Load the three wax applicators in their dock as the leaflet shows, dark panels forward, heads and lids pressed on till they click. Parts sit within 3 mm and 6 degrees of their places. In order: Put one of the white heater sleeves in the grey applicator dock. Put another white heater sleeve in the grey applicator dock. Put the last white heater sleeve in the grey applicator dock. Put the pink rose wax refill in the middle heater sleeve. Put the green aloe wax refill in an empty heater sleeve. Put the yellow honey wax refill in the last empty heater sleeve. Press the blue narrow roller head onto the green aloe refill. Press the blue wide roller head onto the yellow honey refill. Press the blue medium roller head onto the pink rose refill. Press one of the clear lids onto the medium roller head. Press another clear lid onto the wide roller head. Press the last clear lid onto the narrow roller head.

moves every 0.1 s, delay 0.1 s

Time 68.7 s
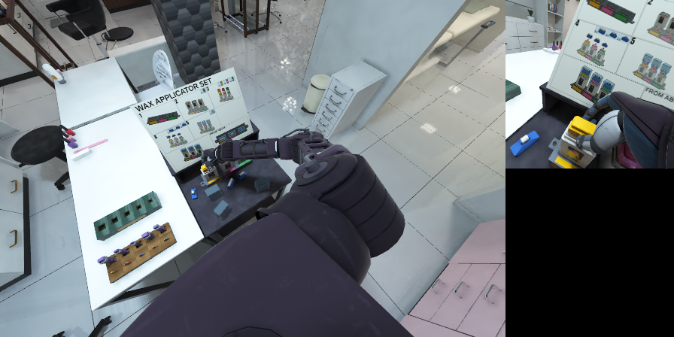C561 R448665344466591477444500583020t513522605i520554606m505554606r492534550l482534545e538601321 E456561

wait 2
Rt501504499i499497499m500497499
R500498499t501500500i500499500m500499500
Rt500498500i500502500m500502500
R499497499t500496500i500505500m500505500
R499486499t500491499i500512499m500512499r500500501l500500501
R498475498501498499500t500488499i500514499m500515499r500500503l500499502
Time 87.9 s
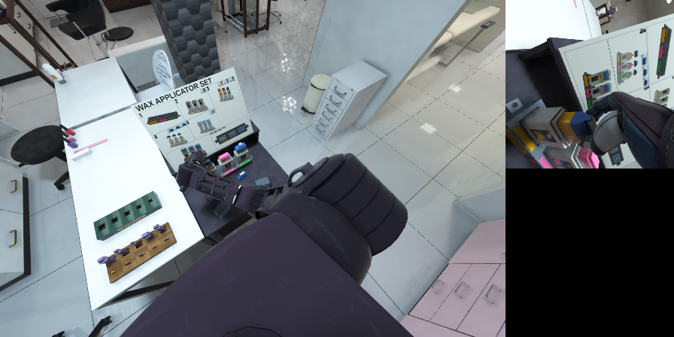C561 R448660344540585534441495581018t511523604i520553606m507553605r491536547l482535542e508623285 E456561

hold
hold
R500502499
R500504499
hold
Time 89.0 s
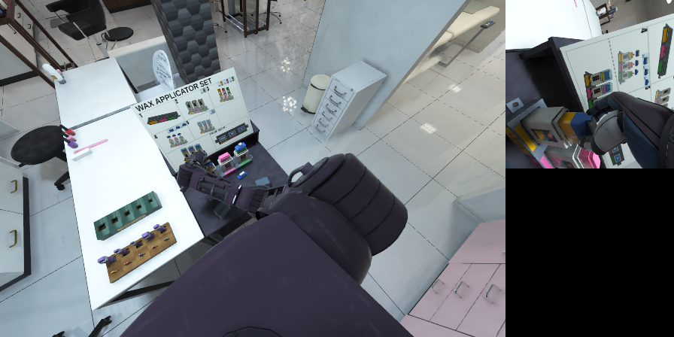C561 R448661344540585534441495581019t510522604i520553605m505554605r491536547l482535542e508623285 E456561

R500498499t500498500i500502500m500502500
Rt500496500i500504500m500504500
R500492499500499500500t500491499i500511499m500511499r500500501l500500501
R502480499500497501500t501480500i500521500m500521500r501497503l500498504
R508472500498490502500t502478500i500524500m500524500r500499504l500499503
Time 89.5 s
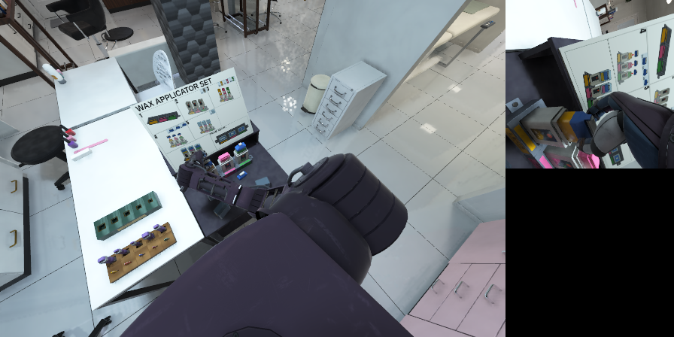C561 R448659344540585535440495580035t511514604i519562605m506562606r491536547l482535543e509623286 E456561

R518472500496480503500r500498504l501499505
R526480501494471504500r500500505e560498521
R530490501493466504500t500498500l501499503
R531497501492464504500r500500502
R530500501491464503500r500500501l500500501
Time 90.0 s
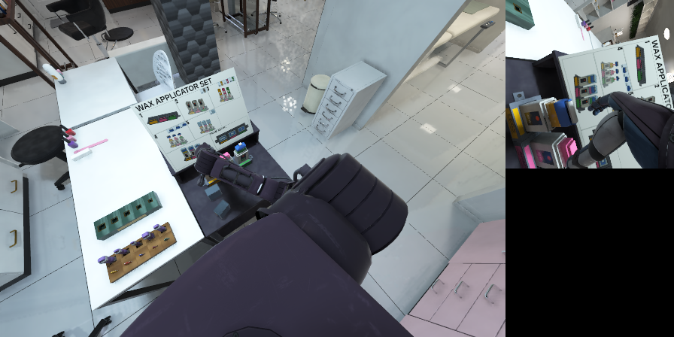C561 R456650345522589540417496555076t512495604i519583605m506583606r492534554l482533549e528623293 E456561

R529500502490464502500r500500501
R529499502490464500500
R529499503490464499500
R529499504490465498500
R529500505490466498500e517459528
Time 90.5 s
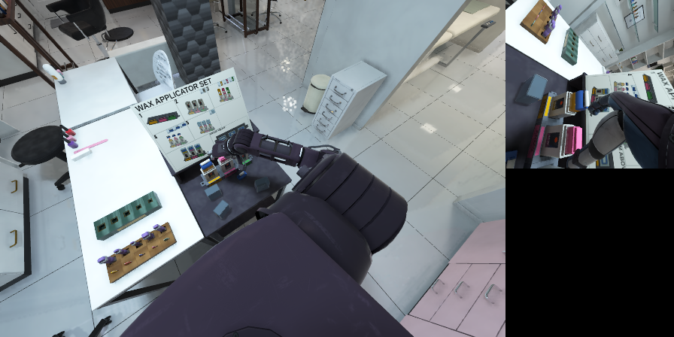C561 R470649345498595532400499497076t512495605i519583605m506583606r492534555l482533550e555604311 E456561

R529500505491466497500e506473519
R526507504492467496500
R523521504493470496500
R516536502494478497500
R508545500497488498500
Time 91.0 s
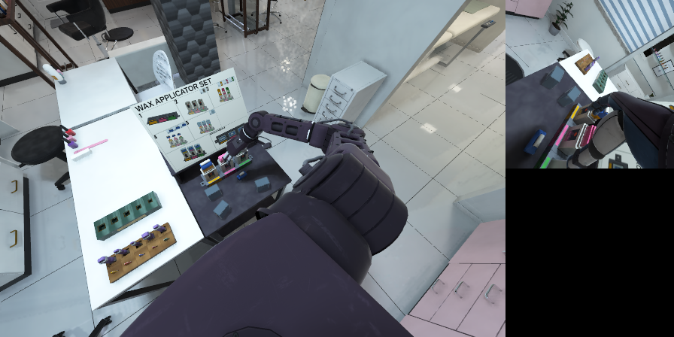C561 R484655346490599513419500441076t512495605i519583605m506583606r492534555l482533550e555595320 E456561

R503549499499495498500
R501550499
R500546499
R500539499
R499526500501500500500
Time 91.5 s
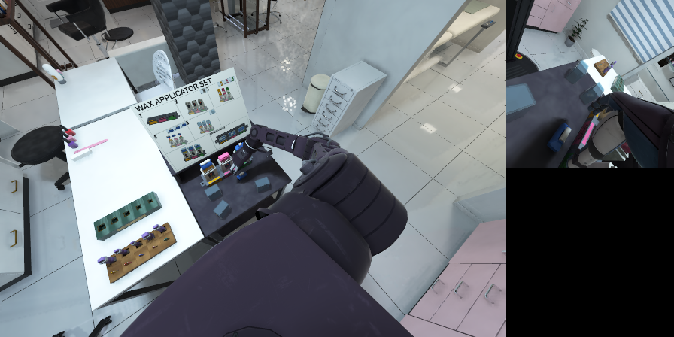C561 R485678346491599510424499435076t512495605i519583605m506583606r492534555l482533550e543605316 E456561

R499512500
R500503499
hold
hold
hold
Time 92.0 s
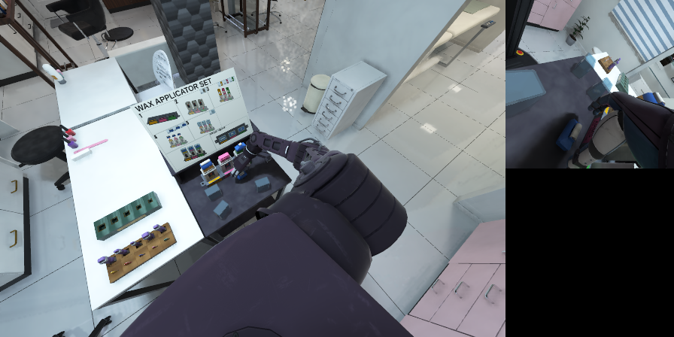C561 R485683346491599510424500435076t512495605i519583605m506583606r492534555l482533550e541606315 E456561

hold
R499512499t500505500i500496500m500496500
R499523499
R499529499t500504500i500496500m500496500
R499526500t500504500i501496500m500496500
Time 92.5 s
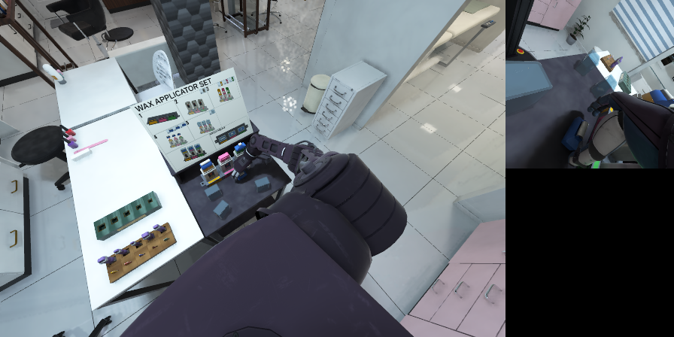C561 R485689346491599510424500435067t512500605i519579606m506580606r492534555l482533550e537608314 E456561

R499517499t500504500i501496500m500496500
R500506499t500504500i500496500m500495500
Rt500504500i500496500m500495500
Rt500504500i500495500m500495500
Rt500504500i500495500m500495500
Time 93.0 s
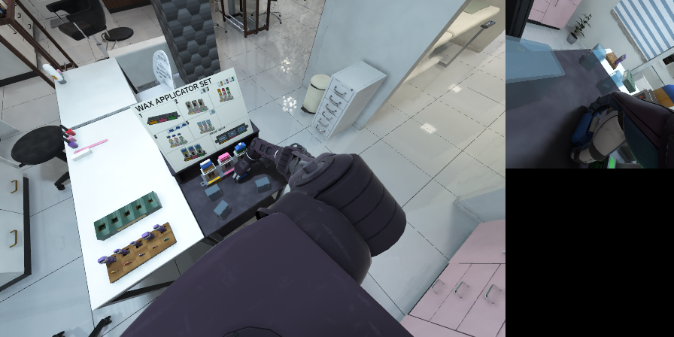C561 R485695346491599510424500435056t512505605i520574605m506573606r492534555l482533550e529610314 E456561

Rt500504500i500495500m500495500
Rt500504500i500495500m500495500
Rt500499500i500495500m500497500
Ri500495500m500500499
Ri500495500
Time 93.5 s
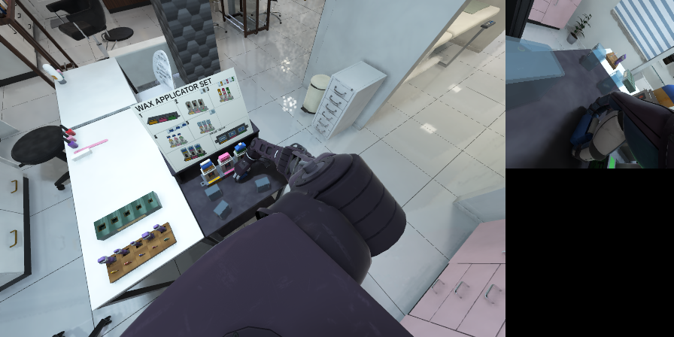C561 R485694346491599510424500435049t512507605i520569605m505568606r492534555l482533550e529610314 E456561

Ri500495500
R499498500i500499500
R500488500t501512499i499495499m500495499r500500499l500500499
R499475500t502524497i499490499m500489498r500500497l500500498
R500460499t502531494i499485498m499486497
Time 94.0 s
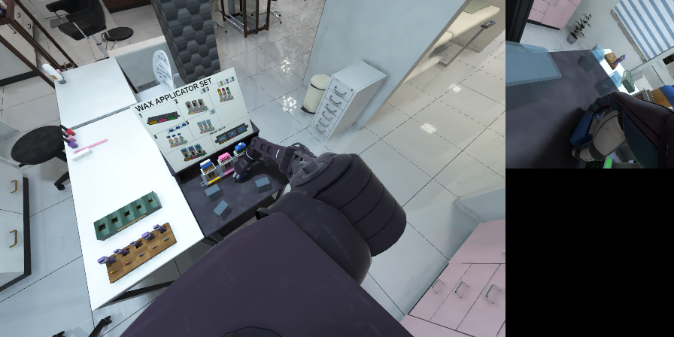C561 R485690347491599511424500435046t513509605i520567605m506567605r492534554l482533549e535609314 E456561

R500451498r500500498l501500498e541481509
R500445498t502531493i499483497m499484496r500500498l501501498
R498446499r500500498
R487450505499502500500t502531492r500500498l500500498
R474455512499504500500
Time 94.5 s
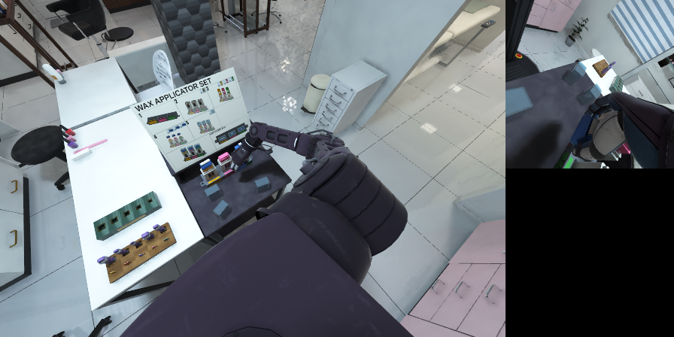C561 R485668346491599511424501435044t512509605i520566605m505566605r492534551l482534546e549601318 E456561

R461465518500507500500r500500498l500500498
R455477520500507501500
R463493516500506501500
R475504510500504500500i498484497r500501499l500501499
R489507504
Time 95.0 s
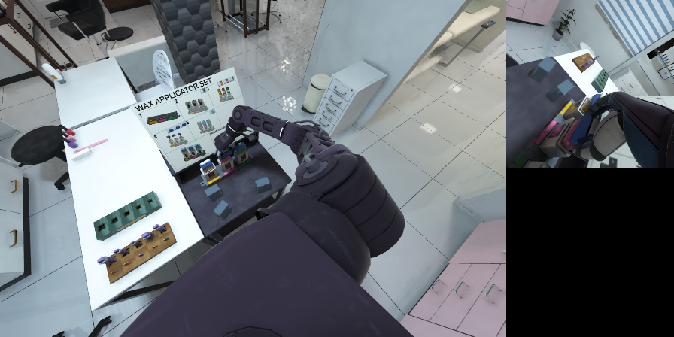C561 R467657355492599511417500444044t512509605i520566605m505566605r492534549l482534544e537599323 E456561

Rt502523496i499488498m500489497r500501499l500501499
Rt502522496
Rr499501499
hold
R499500499499500501500t502527495i499486498m500487497
R498500499498501502500t502530493i498485497m500486496
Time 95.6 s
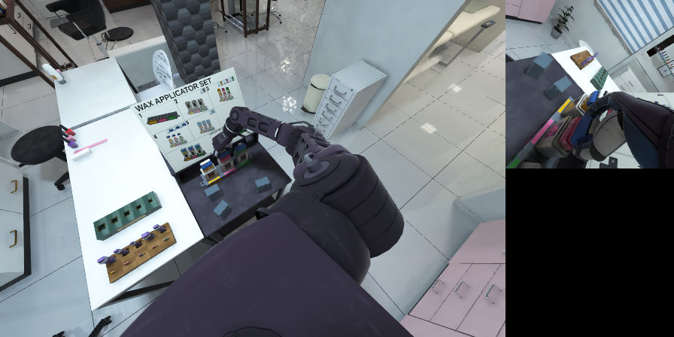C561 R466658355492599511417500444045t512509604i520566605m505566605r491536547l482535543e535599323 E456561

R498501498498501502500t503532493i498484497m499485496
R499501498
R499502499
R500503499
R500504499
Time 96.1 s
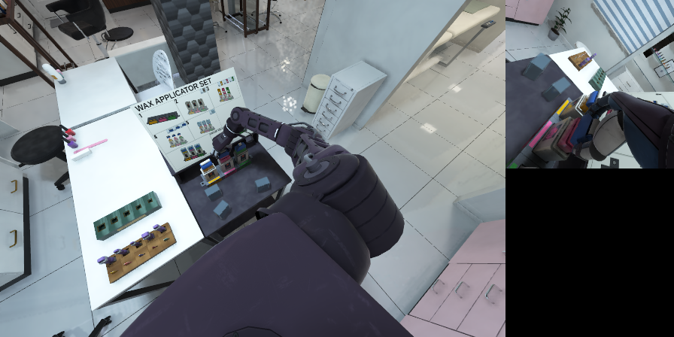C561 R465659355490599509416497445044t512509605i519566605m505566605r491536547l482535543e534600323 E456561

R500505498
R499507499
R500510499
R500512499
R500514499
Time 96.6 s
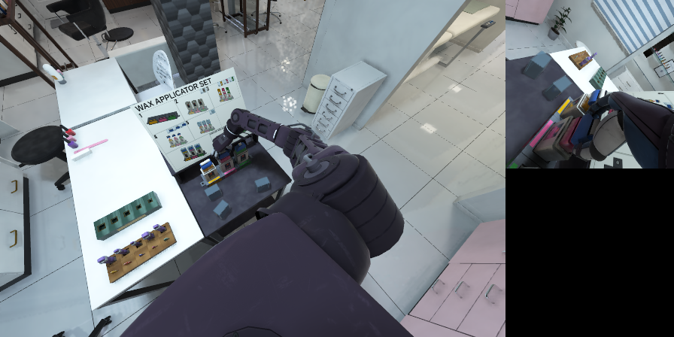C560 R465660356490599509416497445044t512509604i519566605m505566605r491536547l482535543e533600323 E456561

R500515499499500499500
R500514499
R500511499
hold
R500508500
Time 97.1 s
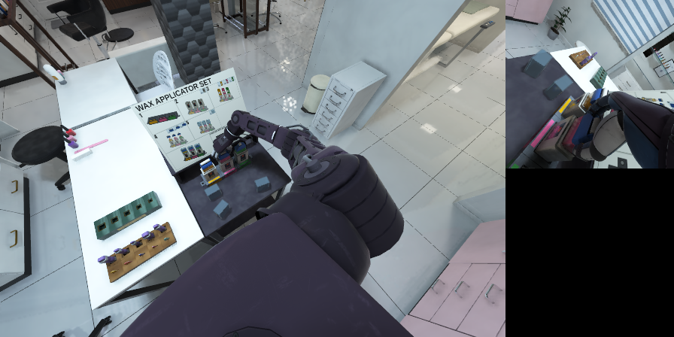C560 R465662356490599509416496445044t512509604i519566605m505566604r491536547l482535543e532601323 E456561

R500503499
R500498499
R500494499
R500493499
R500493499
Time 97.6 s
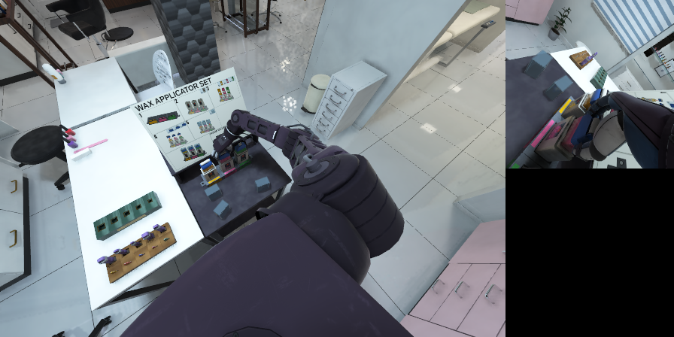C561 R466661355491599509416497445044t512509605i519566605m505566605r491536547l482535543e534600322 E456561

hold
hold
hold
R499503499
R499506499
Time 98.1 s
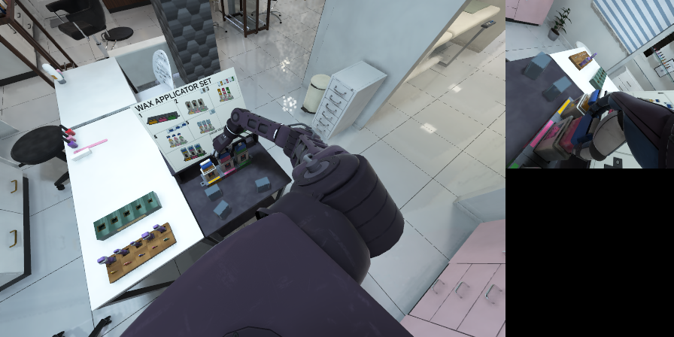C561 R465660355491599509416497445044t512509605i519566605m505566605r491536547l482535543e533600323 E456561

R500505498t502532492
hold
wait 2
Rt501524495i500488498m500489497
R500499499t500508499i500496499m500496499
Rt500499500i500501500m500501500
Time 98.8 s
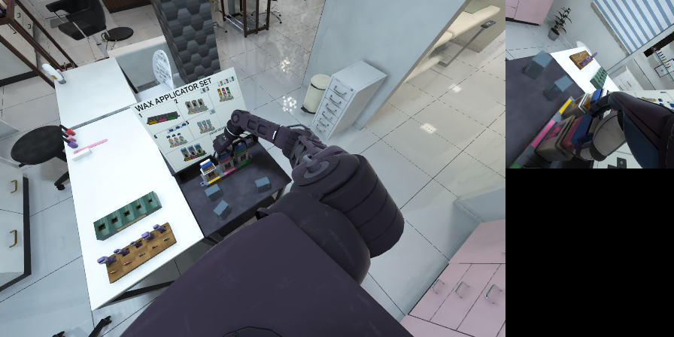C561 R466662355490599509416497445044t512509604i520566605m505566605r491536547l482535543e533601322 E456561

R500497499t500497500i499503500m500503500
R499490499t500496500i500505500m500505500
R499481499t500493500i500509500m500510500r500500503l501498502
R500473499t500496500i500507500m500507500r500499503l500499502
R500471499t500499500r500498506l500499505
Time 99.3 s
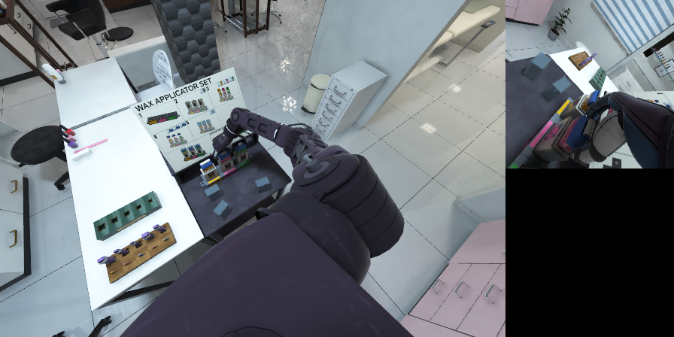C561 R465657355491599509416497445060t512502604i519574605m505574605r491535549l482534544e535599323 E456561

R500480499r500499504l500499504
R499491499t500501500i501500500r500500503l500500503
Rr500500502
Rl501500501
hold
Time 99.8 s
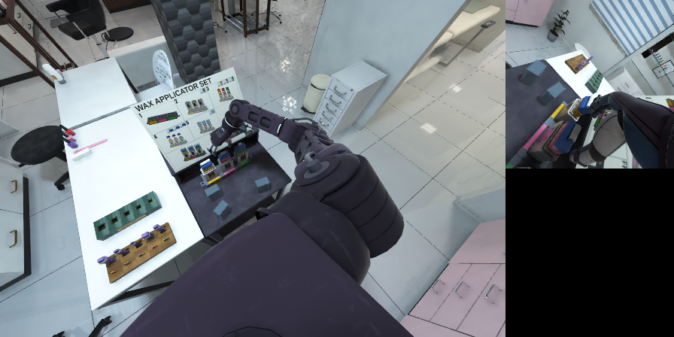C561 R465650355491599509416497445061t512502604i520576605m505576605r491534554l482533549e537597324 E456561

R498499494503500502500t501489500i500511500m500512501r500500501
R496496485508500504500t501488499m500513501l500500501
R492502470515501508500e530505487
R487514453522501513500i500503499
R482526440528501517500t500499500
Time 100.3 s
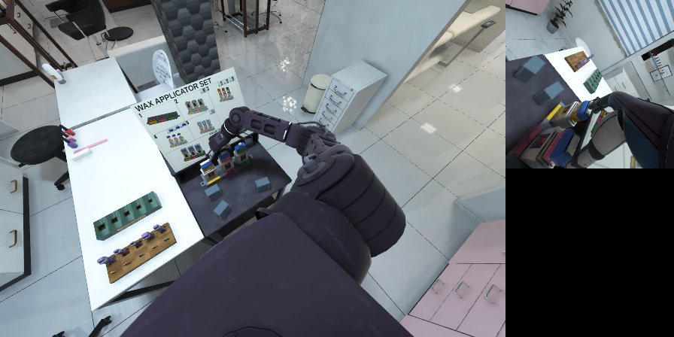C561 R463651348484596522416499446081t513491604i520587605m505588606r491534555l482533550e543598322 E456561

R480530435530501519500e523539446
R480533440529501519500e511546433
R484538450525501516500e500543429
R489541465518500510500e493530444
R495538482509500505500e491516470
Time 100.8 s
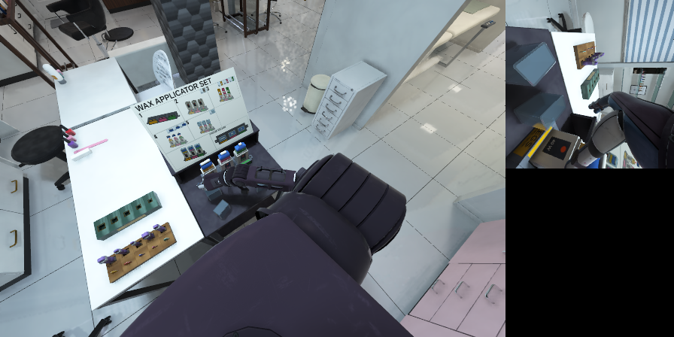C561 R454666323461569561415499447081t513490603i520587605m505589606r491534555l482533550e551615297 E456561

R498528495503500501500e492506491
R500515500e496502500
Re499500501
hold
R499500499
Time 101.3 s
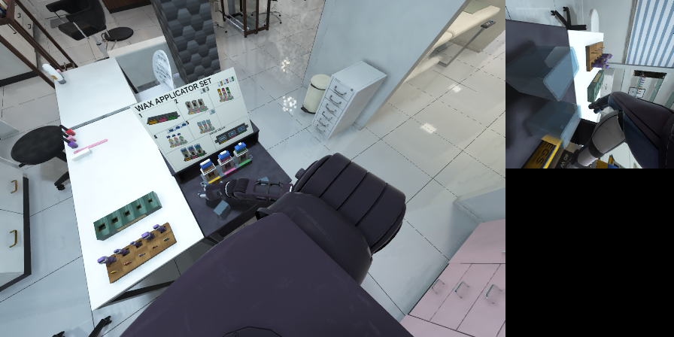C561 R453675321459565564416500446081t513490604i520587605m505589606r491534555l482533550e548620289 E456561

R499502499t500505501i500496500m500496499
R499510500i500496500
R500518500t500505501i500497500m500496500
R500521499t500505500i500501499m500494500
R500519499t500505500i500503498
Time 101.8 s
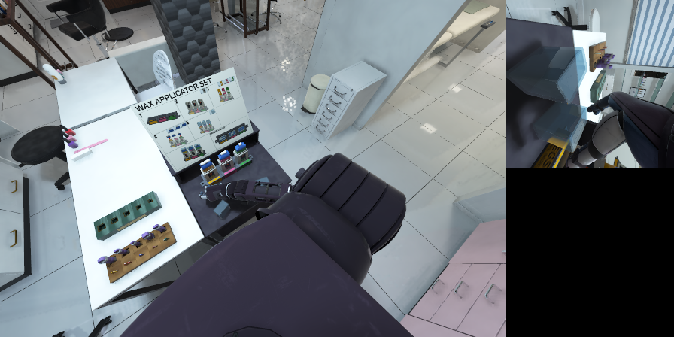C561 R453680321459565564416500446074t513496605i520580607m505584605r491534555l482533550e547620290 E456561

R500513499i501507498m500495500
Rt500499500m500495500
Rm500495500
Ri500504499m500495500
Rm500495500
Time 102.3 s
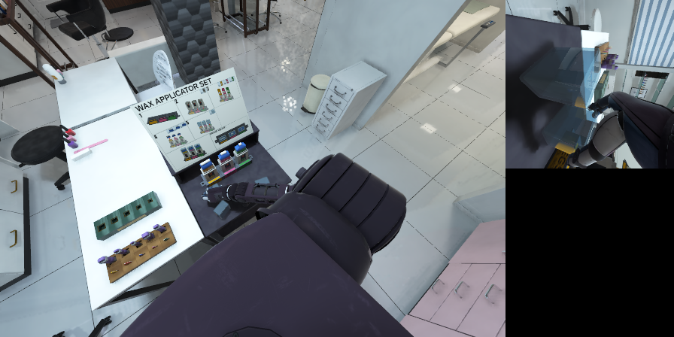C561 R453684321459565564416500446070t513498605i520584606m505575605r491534555l482533550e545620291 E456561

Rm500495500
Rt500515501i500494501m500494499r500500499l501500499
Rt501531499i499486503m500488498r500500497l501500498
Rt502542494i499480503m500482496
R499498500t502536495m500478495l500500498
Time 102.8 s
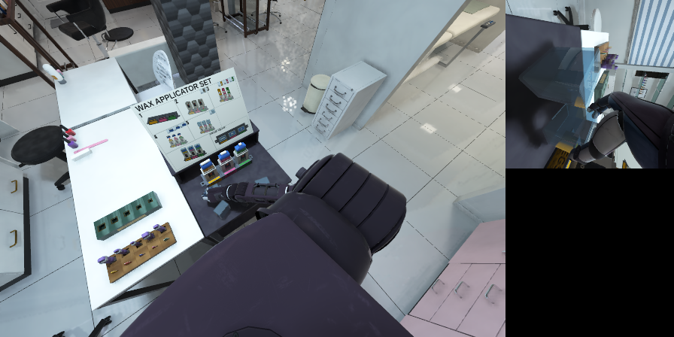C561 R453684321459565564416500446060t513504605i520579607m505575605r491534553l482533548e545620291 E456561

R499487500t502537493i499485501m500476494r500500498l500500498
R499472500r500500498
R500456499r500500498l501500498
R500447499
R500442499i499488501r500500498l500501498
